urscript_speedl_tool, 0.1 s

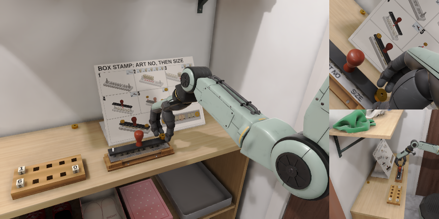R 6 440 685, 1 100 -1, -60 2 80, 30, tips 19 31 149, 31 80 150, 8 81 150, -13 48 79. Camera 508, 1 45 89, 100 -3 0

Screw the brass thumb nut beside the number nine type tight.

speedl(in_tool([0.002, 0.001, 0.003, 0.00, -0.05, -1.13]), a=5)
rq_move(191)
set_thumb([0.000, 0.000, 0.000])
set_index([0.000, 0.000, 0.000])
set_middle([0.000, 0.000, 0.000])
set_ring([0.000, 0.000, 0.000])
